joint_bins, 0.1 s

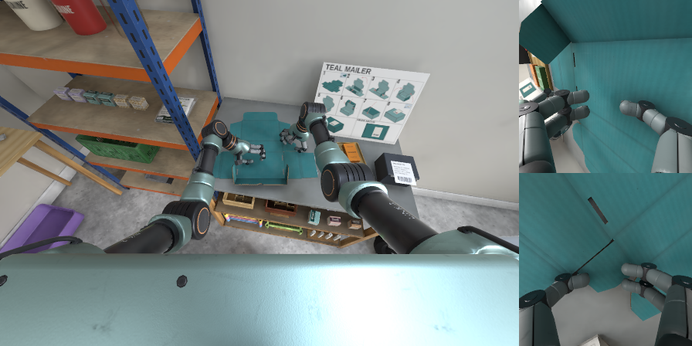R joints 46 -5 39 7 -77 -53, 658 -146 8, 13 18 -98, 56 80 22, 40, tips 0 -29 129, 12 28 131, -12 28 131. L joints 28 -9 64 32 -88 -86, 561 10 30, 2 -64 -77, 1 77 -64, 38, tips 0 27 127, 12 -28 131, -12 -28 130. Torso joints 703. Base. Head 0 60. Camera 113 2 688, 50 0 -86, 0 -100 0

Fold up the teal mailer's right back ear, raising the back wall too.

126 130 134 130 123 118 81 128 128 128 128 128 128 128 128 128 128 128 128 128 128 128 89 128 128 128 128 128 128 128 128 128 128 128 128 128 128 128
